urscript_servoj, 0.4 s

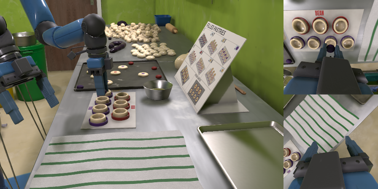R joints 45 -3 132 9 -96 -13, 395 -478 171, 50 -27 -82, -48 -88 0, 94. L joints -42 30 77 -3 -105 34, 487 -139 91, 6 0 -100, -12 -99 -1, 28. Torso joints 702. Base. Camera 681 -1099 456, -5 93 -37, 100 5 -1
servoj([0.7815, -0.0523, 2.3111, 0.1580, -1.6738, -0.2183]) # right
rq_move(0) # right
servoj([-0.7360, 0.5304, 1.3511, -0.0464, -1.8352, 0.6000]) # left
rq_move(180) # left
set_torso([0.702])
set_base([0.000, 0.000, 0.0000])

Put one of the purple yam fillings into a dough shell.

servoj([-0.8231, 0.6564, 1.1041, -0.0458, -1.7128, 0.6924]) # left
rq_move(185) # left
set_base([0.000, 0.000, -0.0002])
